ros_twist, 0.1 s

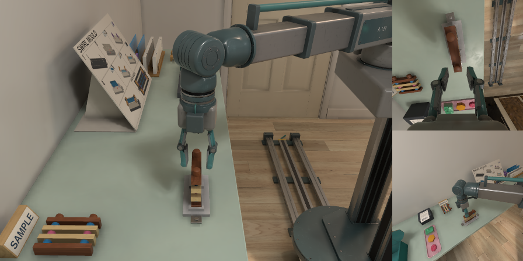R 644 479 129, 0 0 -100, -99 13 0, 40. Camera 649 1088 554, 0 -86 -50, -100 0 1

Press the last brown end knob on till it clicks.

twist: {linear: {x: -0.066, y: -0.055, z: 0.156}, angular: {x: 0.00, y: 0.00, z: 0.00}}
gripper: {position: 0.080}
